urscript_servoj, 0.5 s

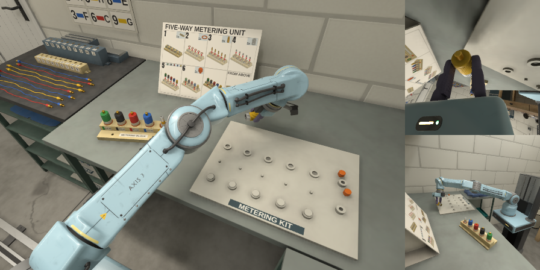R joints 10 73 -59 35 38 120 154, 738 -205 70, 13 42 -90, -78 -51 -35, 29. Torso joints 446. Base. Camera 118 -313 599, 63 33 -70, 42 -91 -5
servoj([0.1778, 1.2766, -1.0285, 0.6118, 0.6710, 2.0896, 2.6945])
rq_move(153)
set_torso([0.446])
set_base([0.000, 0.000, 0.0000])

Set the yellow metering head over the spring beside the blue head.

servoj([-0.0627, 1.0879, -1.0913, 1.0825, 0.8006, 1.8473, 2.4782])
rq_move(182)
set_base([0.000, 0.000, 0.0001])
